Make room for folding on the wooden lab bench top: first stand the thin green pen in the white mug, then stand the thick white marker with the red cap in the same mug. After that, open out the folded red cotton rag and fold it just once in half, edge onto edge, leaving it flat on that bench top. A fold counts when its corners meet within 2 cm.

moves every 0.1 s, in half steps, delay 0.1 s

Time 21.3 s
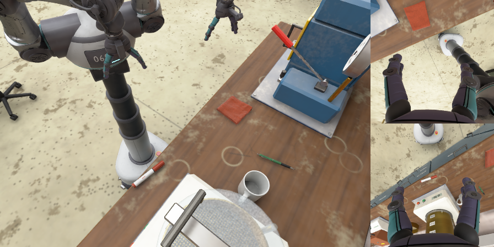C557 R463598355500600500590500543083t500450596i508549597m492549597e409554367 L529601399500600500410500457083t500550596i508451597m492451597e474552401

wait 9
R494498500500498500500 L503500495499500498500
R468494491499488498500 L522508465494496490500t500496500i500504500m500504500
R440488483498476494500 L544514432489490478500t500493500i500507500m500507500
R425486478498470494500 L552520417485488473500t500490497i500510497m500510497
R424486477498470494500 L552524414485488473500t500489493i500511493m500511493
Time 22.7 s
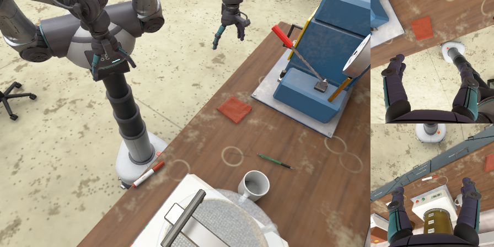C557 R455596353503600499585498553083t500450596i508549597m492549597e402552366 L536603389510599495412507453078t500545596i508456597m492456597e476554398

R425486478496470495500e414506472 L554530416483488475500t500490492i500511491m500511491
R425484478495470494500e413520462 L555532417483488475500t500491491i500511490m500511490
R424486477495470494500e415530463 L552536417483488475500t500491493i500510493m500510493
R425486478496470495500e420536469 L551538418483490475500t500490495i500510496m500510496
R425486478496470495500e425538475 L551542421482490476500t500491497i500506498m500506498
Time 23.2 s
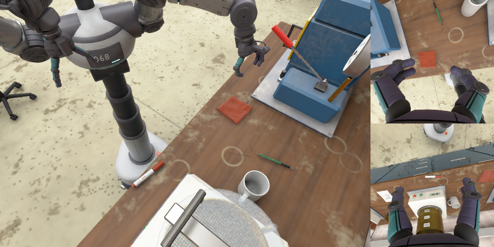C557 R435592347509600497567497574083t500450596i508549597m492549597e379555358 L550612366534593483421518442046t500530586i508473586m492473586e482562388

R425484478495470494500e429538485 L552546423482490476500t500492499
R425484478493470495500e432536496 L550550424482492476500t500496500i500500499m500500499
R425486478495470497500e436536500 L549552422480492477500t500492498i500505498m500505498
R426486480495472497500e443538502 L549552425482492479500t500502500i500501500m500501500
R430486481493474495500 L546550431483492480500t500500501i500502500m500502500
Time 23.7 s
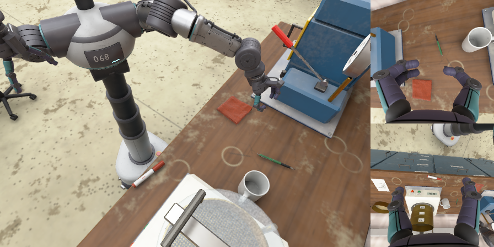C557 R415589341514599495543498590083t500450596i508549597m492549597e359565355 L564625345554579472430523432029t500519583i508479584m492479584e490576380

R455492489495482497500 L528532457489494488500t500495498i500507498m500507498
L509512486496498495500t500501501i500501501m500501501
Lt500496498i500504499m500504499
R501498502 Lt500503501i500497502m500497502
hold
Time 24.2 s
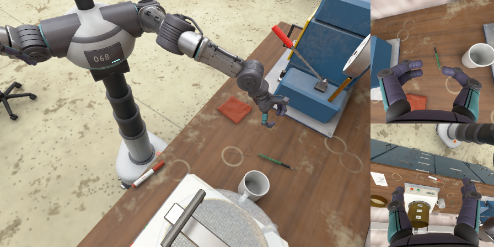C557 R407587338517598494534500594083t500450596i508549597m492549597e352570355 L569630338561573469434524429024t500518583i508483584m492483584e495587377

hold
R500502500 L500502500
R500512500e502512499 L500510500e499512498
R500524500e502524499 L500522500e499524498
R500534500e500534500 L500534500e499536498
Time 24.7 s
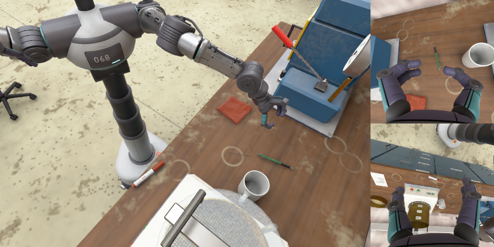C557 R407589338517598494534500594083t500450596i508549597m492549597e352571355 L569632338561573469434524429029t500520584i508480585m492480585e495588377

R500542500e500540500 L500544500e499540498
R498550501e497544500 L498550501e500544500
R498546501e499544498 L498546501e500542500
R500540500e502542499 L500540500e500540500
R500540500e502540499 L500538500e500540500
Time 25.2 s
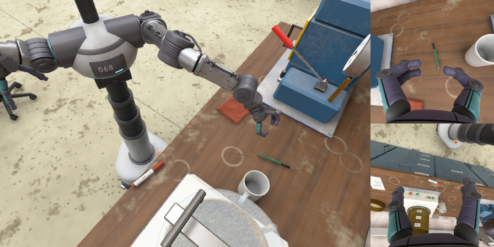C557 R407601338517598494534500594083t500450596i508549597m492549597e352582355 L569644338560573469434524429029t500520584i508480585m492480585e495599377

R501542502e500540500 L501540502e500540500
R500538500e501538502 L500538500e500540500
R500538500e501540502 L500540500e500540500
R498538501e503540500 L500538500e498540501
R498540501e502542499 L501538502e499540498
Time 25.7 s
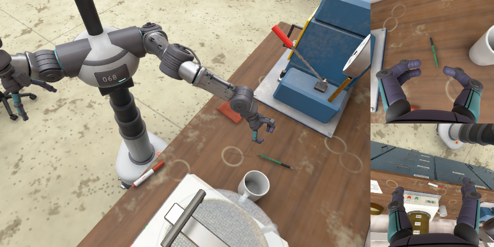C557 R407612338517598494534500594083t500450596i508549597m492549597e352592355 L569655338560573469434524429029t500520584i508480585m492480585e495610377

R500540500e500540500 L500540500e499540498
R500540500e500538500 L498540501e500538500
R501538502e501538502 L500538500e500538500
R500538503e502540499 L500538500e500540500
R500538500e502540499 L500538500e500540500
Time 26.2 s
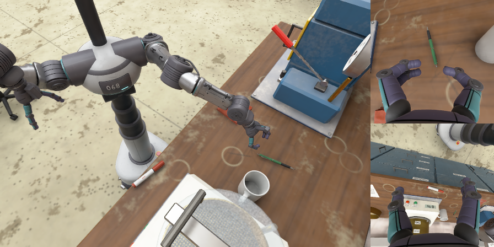C557 R407622338517598494534500594083t500450596i508549597m492549597e352603355 L569666338560573469434524429029t500520584i508480585m492480585e495621377

R500538500e501538502 L500536500e498538501
R500534500e501538502 L500534500e498538501
R498528501e504536502 L500528503e497536500
R500518500e504524502 L498518501e497524500
L500506500
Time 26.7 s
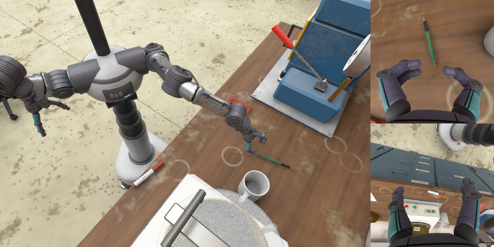C557 R407631338517598494534500594083t500450596i508549597m492549597e352613355 L569674338561573469434524429029t500520584i508480585m492480585e495631377

hold
hold
hold
L512530495500502503500
L525558489498504507500t500501500
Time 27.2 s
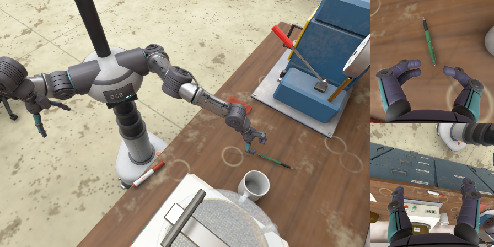C557 R407632338517598494534500594083t500450596i508549597m492549597e353614355 L569675338560573469434524429029t500520584i508480585m492480585e495632377

L529558488498502507500
L523542490
L516526494500502503500
L512518495
L507510496500500500500
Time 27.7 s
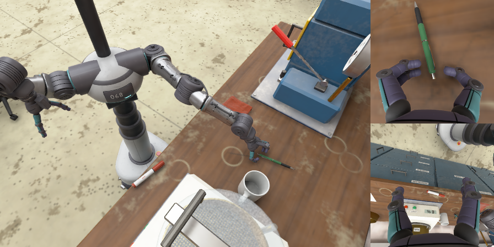C557 R407632338517598494534500594083t500450596i508549597m492549597e352615355 L575687335556576467432521430030t500521584i508480585m492480585e505645380

hold
Lt500501502
hold
Lt500499502i500502500m500502500
Lt500496502i500505500m500505500
hold
Lt500496501i500505500m500505500
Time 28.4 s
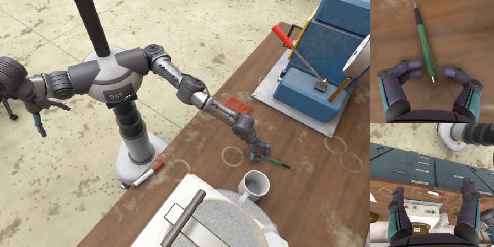C557 R407632338517598494534500594083t500450596i508549597m492549597e352615355 L575687334556576467432520430027t500520583i508481585m492481585e507647381

Li500505500m500505500
Lt500497501i500505500m500505500
Lt500497501i500505500m500505500
Lt500496501i500505500m500505500
Li500505500m500505500
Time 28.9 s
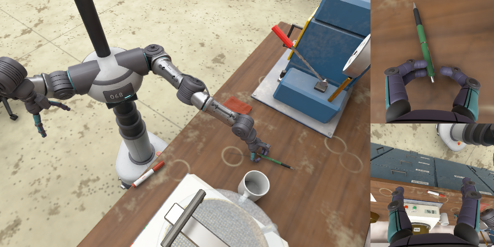C557 R407632338517598494534500594083t500450596i508549597m492549597e352615355 L575687334556576467432520430016t500516584i508489585m492489585e507647381

Lt500496500i500502500m500505500
Lt500496500i500499500m500505500
Lt500501500m500505500
Lm500505500
hold
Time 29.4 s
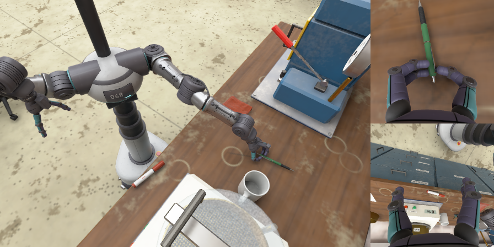C557 R407632338517598494534500594083t500450596i508549597m492549597e353615355 L576687335557576467432521430009t500512584i508491585m492491585e508647381

Lm500506500
hold
hold
L499506498m500506500
hold
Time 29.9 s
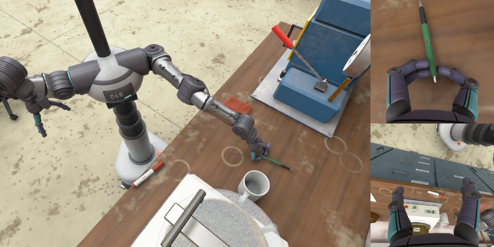C557 R407632338517598494534500594083t500450596i508549597m492549597e352615355 L576687335557576467432521430011t500514584i508490585m492493585e508647381

Lt500497499i500501499m500501499
Lt500495498i500503498m500503498
Lt500494497i500504498
Lt500496498m500504499
hold
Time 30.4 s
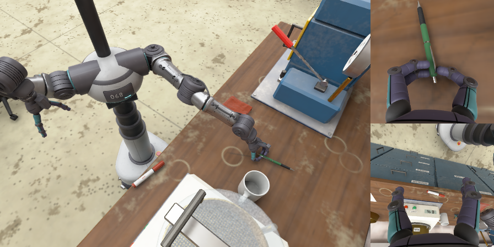C557 R407632338517598494534500594083t500450596i508549597m492549597e352615355 L576687335557576467432521430008t500511583i508492584m492493584e508647382

Lt500499500
hold
Lt500498500
hold
L496498501
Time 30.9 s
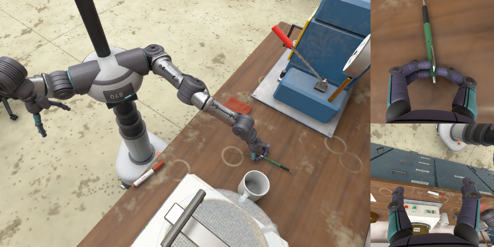C557 R407632338517598494534500594083t500450596i508549597m492549597e352615355 L576687335557576467432521430006t500510583i508493583m492493584e508647382

L494490502i500502500m500505500
L491474505m500506498
L484460509t500499500i500500501m500505498
L478448511
L476448513
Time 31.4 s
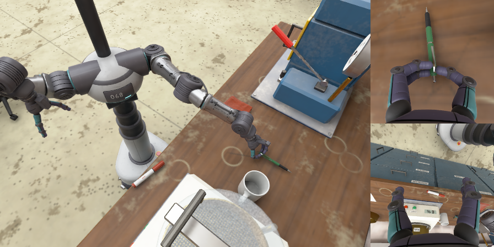C557 R407632338517598494534500594083t500450596i508549597m492549597e352615355 L574683336556576467432521430005t500510584i508495583m492494585e504641379

L485466510
hold
hold
hold
L495470494511518491500
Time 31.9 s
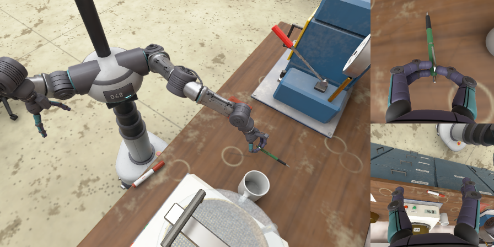C557 R407632338517598494534500594083t500450596i508549597m492549597e352615355 L571675338556576467432521430005t500510584i508494584m492494585e499633378

L491442489522538483500
L487432488525546480500
L487434488524546479500
L488436486526544478500
L488438486526544478500
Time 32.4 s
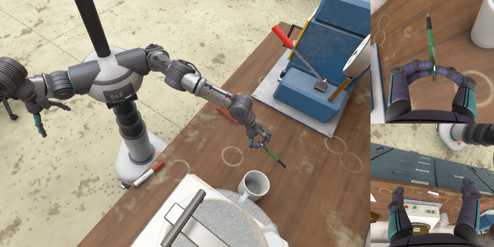C557 R407632338517598494534500594083t500450596i508549597m492549597e352615355 L569662335556574463419541458005t500511584i508494584m492494585e497626380

L489440488526544478500
L488444489524544476500
L488448489524544476500
L487452488524544476500
L488456489524542476500
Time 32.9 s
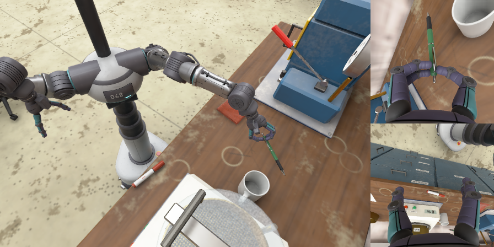C557 R407632338517598494534500594083t500450596i508549597m492549597e352615355 L565647331555571457422563504005t500511584i508494584m492494585e497621383

L485458489524542473500
L484462490523542472500e491488502
L483466493523542472500e490488501
L483468493524542473500e493488504
L485472492526542472500
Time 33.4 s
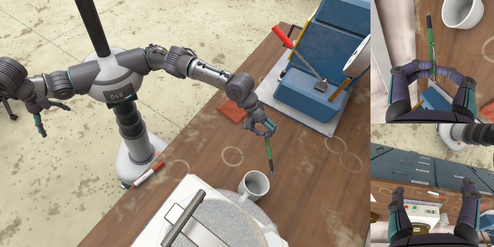C557 R407632338517598494534500594083t500450596i508549597m492549597e352615355 L561636329554568451449573545005t500511584i508494584m492494585e496617385

L485474492525542470500
L485478492523542469500
L486482491523540469500
L488484489523540469500
L489488488523540469500
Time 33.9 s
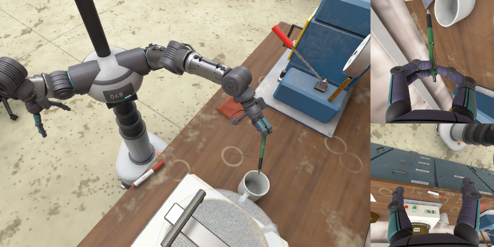C557 R407632338517598494534500594083t500450596i508549597m492549597e352614355 L557630326553565445492568573005t500511584i508494584m492494585e495614386

L488492486522540467500
L490494485521538466500
L491498484522538465500
L491502484523538466500
L491504484523538466500
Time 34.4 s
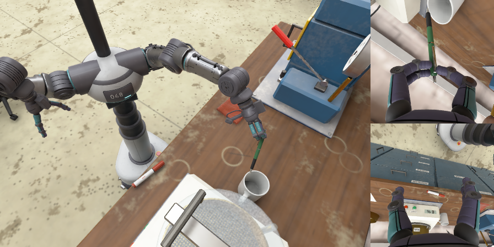C557 R407632338517598494534500594083t500450596i508549597m492549597e352614355 L555628322551561439538547579005t500511584i508494584m492494585e494613387

L491508484522536465500
L493512483521536463500
L493514483521536463500
L493516483521536463500
L491518484521536463500
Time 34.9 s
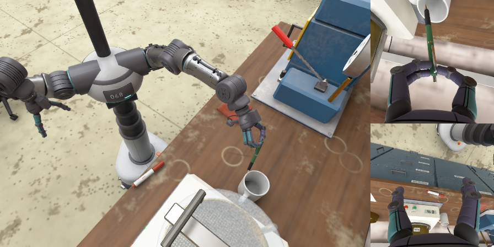C557 R407632338517598494534500594083t500450596i508549597m492549597e352614355 L552631317549557434574513566005t500511584i508494584m492494585e495614387

L491518484519534464500
L496510490511522477500
L499504496
hold
hold
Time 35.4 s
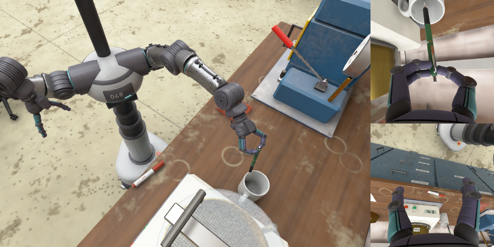C557 R407632338517598494534500594083t500450596i508549597m492549597e352614355 L551634314547555430587486547005t500511584i508494584m492494585e495614387

L525500504491500508500
L548504509481502514500
L548524503479502516500
L532542494485502510500
L511560485491502505500
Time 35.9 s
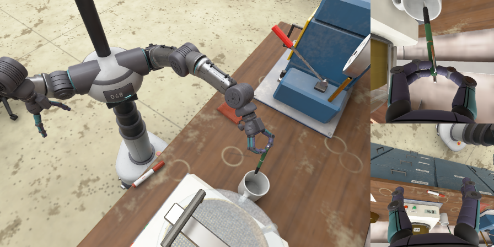C557 R407632338517598494534500594083t500450596i508549597m492549597e352614355 L558636315542551425588498547005t500511584i508494584m492494585e503619388

L498570480
L493570480
L494566481
L495552486
L496536490t500499500m500503498
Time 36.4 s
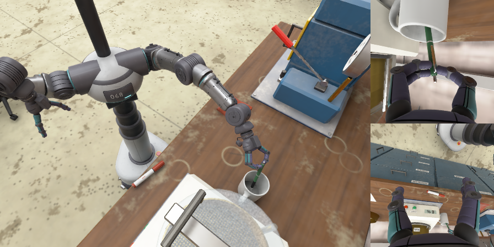C557 R407632338517598494534500594083t500450596i508549597m492549597e352614355 L559654310540549422588502547005t500511584i508494584m492494585e506627386

L496518495m500501499
Lt500501500m500499500
L500502500i500499500
Lt500502500i500498500m500499500
Lm500498500
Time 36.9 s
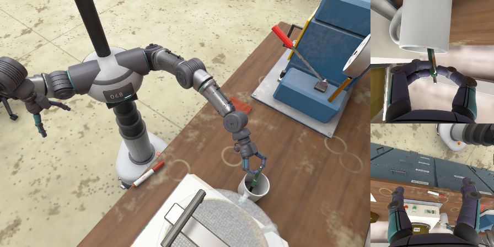C557 R407632338517598494534500594083t500450596i508549597m492549597e352614355 L558659309540549422588502547006t500511584i508494584m492493585e507629385

Lt500503500i500496500m500497500
Lt500506500i500492501m500491500
Lt500506500i500491501m500491500
Lt500504500
Lt500501500i500496500
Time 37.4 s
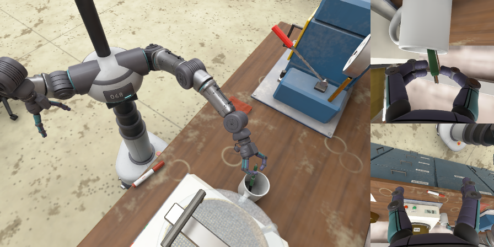C557 R407632338517598494534500594083t500450596i508549597m492549597e352614355 L558659308540549422588502547018t500516584i508487585m492487585e507630385

hold
hold
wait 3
L487464525
L469434546500498506500t500501500i500499500m500499500
L445440546500490527500t500505500i500495500m500496500e455406534
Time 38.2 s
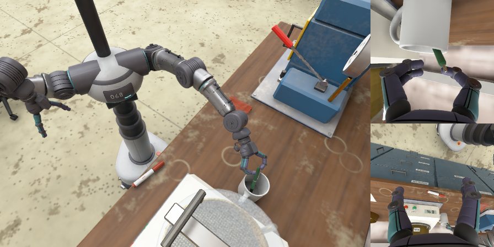C557 R407632338517598494534500594083t500450596i508549597m492549597e352614355 L557656310540549422588502547023t500518584i508484585m492483585e506625387

L433468532501484547500m500495500e441434512
L426490519500478558500
L425502515502476562500
L426510512504474563500i500499500
L424514511506472561500
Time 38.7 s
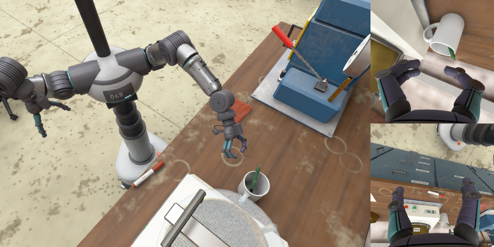C557 R407632338517598494534500594083t500450596i508549597m492549597e352614355 L540648318528563428573535559032t500522584i508479585m492478585e493608391

L424518511509468562500
L426522512510466560500
L424524511513464558500
L424528511516464555500
L424532511518462554500e472502492
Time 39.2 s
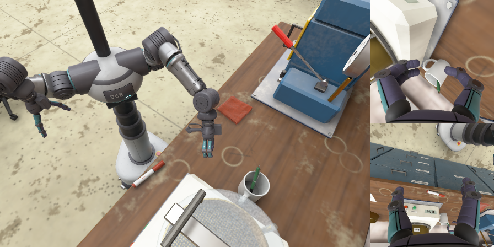C557 R407632338517598494534500594083t500450596i508549597m492549597e352614355 L519654322508579440525557578033t500523584i508479585m492478585e481606389

L427534511522460552500e486500499
L427538511524460551500e494500500
L424542511525458547500e497502497
L424546511528458544500e500506494
L424548511531456545500e502510490
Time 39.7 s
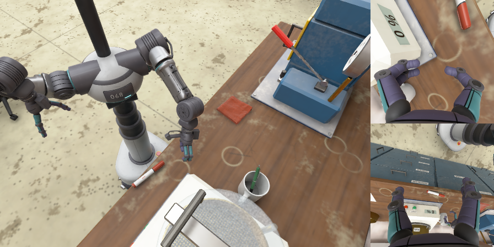C557 R407632338517598494534500594083t500450596i508549597m492549597e352615355 L499664325488589456470539587033t500523584i508479585m492478585e477606388

L427552511534456542500e500516484
L431552510533458538500e503518482
L456532507520474523500e504512489
L484510503e503504497
L498500501501498502500
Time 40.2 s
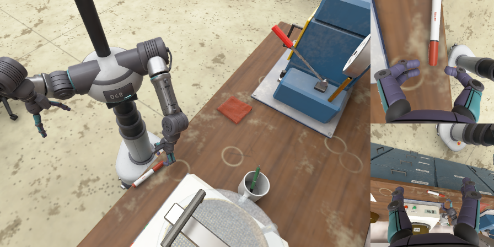C557 R407632338517598494534500594083t500450596i508549597m492549597e352614355 L481676327470591473434500575033t500523584i508479585m492478585e477609385

hold
hold
L491534489499502498500
L483566480499504498500
L484560482
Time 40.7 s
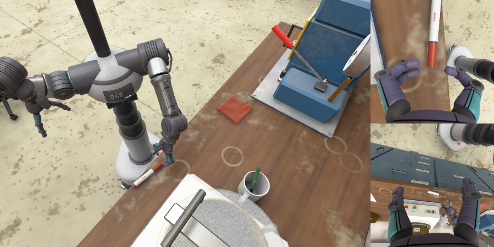C557 R407632338517598494534500594083t500450596i508549597m492549597e352615355 L480679327470591473434500575033t500523584i508478585m492478585e478611383

L489534491
L495514497
hold
hold
Lm500500501
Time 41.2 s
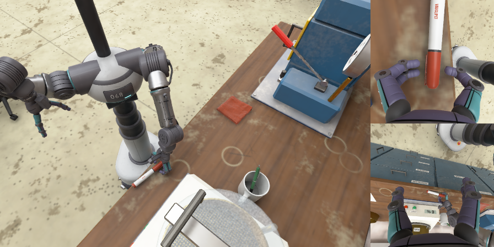C557 R407632338517598494534500594083t500450596i508549597m492549597e352615355 L478687324470591473435501576033t500523584i508478585m492478584e478616379

hold
L498504501
L498506501
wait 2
Lt500498500i500502500m500501502
Lt500495500i500505500m500504502
hold
Li500505500
Lt500498500i500505500m500504502
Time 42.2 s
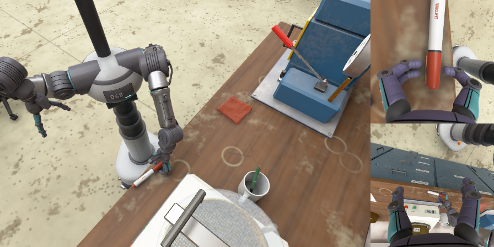C557 R407632338517598494534500594083t500450596i508549597m492549597e352615355 L478688324470592473435501576028t500519584i508482585m492479583e478616379

Lt500498500i500505500m500504502
Li500505500
Lt500497500i500505500m500504502
Li500501500m500504502
Lt500502500
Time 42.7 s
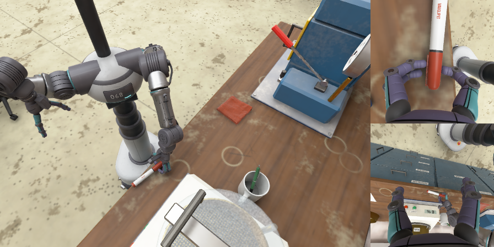C557 R407632338517598494534500594083t500450596i508549597m492549597e352615355 L478688324470592473435501576021t500517585i508488585m492482583e478616379

Lt500502499m500504501
Li500500499
Lm500504502
hold
hold
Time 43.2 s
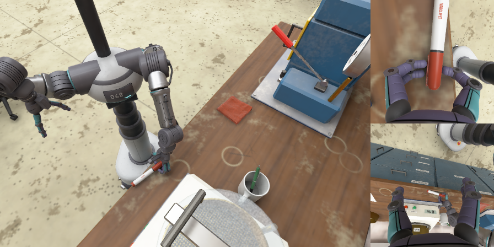C557 R407632338517598494534500594083t500450596i508549597m492549597e352615355 L478688324470592473435501576021t500518584i508487585m492485583e478616379

Lm500504502
hold
hold
Lm500504501
hold
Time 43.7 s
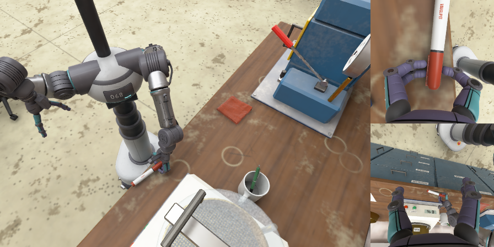C557 R407632338517598494534500594083t500450596i508549597m492549597e352615355 L478688324470592473435501576019t500518584i508487585m492488583e478616379

hold
Lm500503502
Lm500503502
Lm500503502
Lm500504501
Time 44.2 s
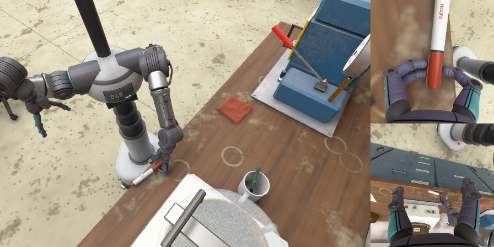C557 R407632338517598494534500594083t500450596i508549597m492549597e352615355 L478688324470592473435501576018t500518584i508487585m492490583e478616379

hold
hold
Lt500496500m500499502
Lt500494498i500502499m500500501
Lt500493498i500503499m500501501
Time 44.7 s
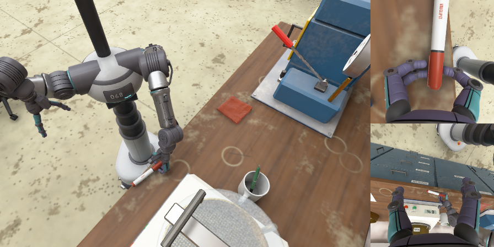C557 R407632338517598494534500594083t500450596i508549597m492549597e352615355 L478688324470592473435501576018t500518584i508487585m492492583e478616379

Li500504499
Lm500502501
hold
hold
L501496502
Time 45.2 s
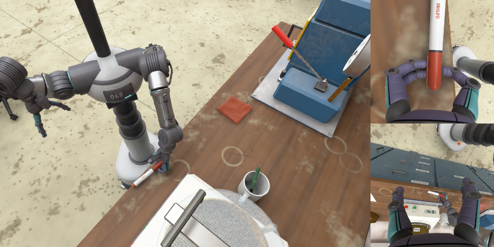C557 R407632338517598494534500594083t500450596i508549597m492549597e352615355 L478688324470592473435501576015t500516584i508488585m492491583e478616379

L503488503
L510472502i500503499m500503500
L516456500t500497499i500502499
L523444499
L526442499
